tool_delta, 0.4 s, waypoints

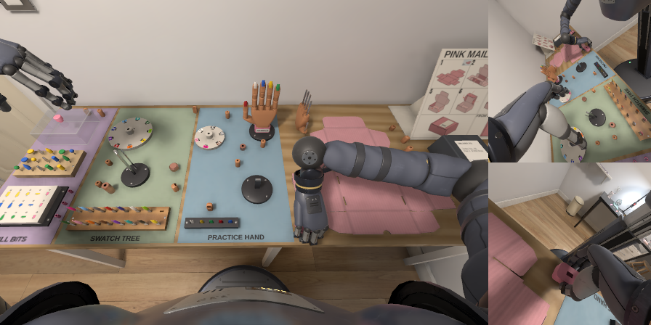R 173 554 166, 0 100 0, 14 0 -99, 32, tips 16 22 124, 21 69 126, 4 70 125, -13 69 122, -27 66 109. L -411 267 318, 0 100 0, -100 0 -9, 96, tips 15 12 123, 21 -106 124, 4 -106 125, -13 -107 122, -28 -104 102. Base. Head 0 56. Camera 591, 0 83 56, 100 0 0

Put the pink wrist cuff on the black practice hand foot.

R482476447500500502485t500508498i500495499m500499500r500498500l500500500 L500500500 B500500500
